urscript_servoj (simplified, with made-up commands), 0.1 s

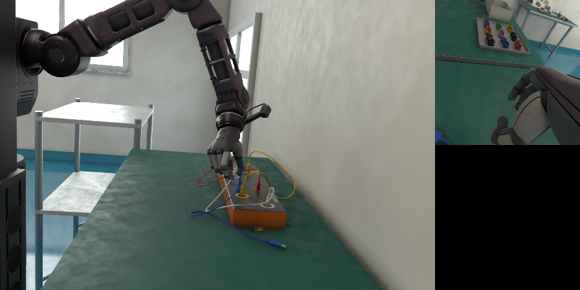R joints 2 127 -89 103 -64 51 1, -43 -576 141, -17 -30 -94, -87 49 0, 15, tips 14 20 90, 14 59 91, 6 36 62, -9 34 55, -18 33 50. Torso joints 660. Base. Camera -858 -510 376, 98 -2 -20, -1 -100 9
servoj([0.0352, 2.2104, -1.5504, 1.7950, -1.1090, 0.8909, 0.0157])
rq_move(206)
set_thumb([0.014, 0.020, 0.090])
set_index([0.014, 0.059, 0.091])
set_middle([0.006, 0.036, 0.062])
set_ring([-0.009, 0.034, 0.055])
set_little([-0.018, 0.033, 0.050])
set_torso([0.660])
set_base([0.000, 0.000, 0.0000])

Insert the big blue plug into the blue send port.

servoj([-0.0325, 2.0227, -1.5304, 1.6034, -1.1757, 0.8590, 0.1216])
rq_move(207)
set_index([0.014, 0.060, 0.091])
set_little([-0.018, 0.033, 0.049])
set_base([0.000, 0.000, -0.0001])
